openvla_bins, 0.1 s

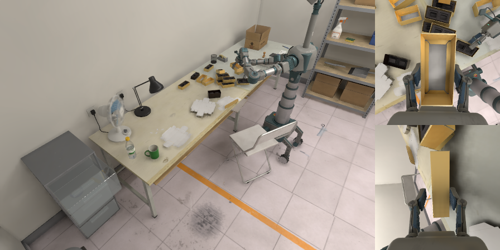R 657 -534 2592, -31 92 -24, 1 25 97, 52. L 502 -598 2304, -12 43 90, 94 -26 24, 65. Base. Camera 2148, -3 -75 -66

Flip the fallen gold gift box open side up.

128 121 128 133 128 128 138 128 128 128 128 128 128 170 128 128 128
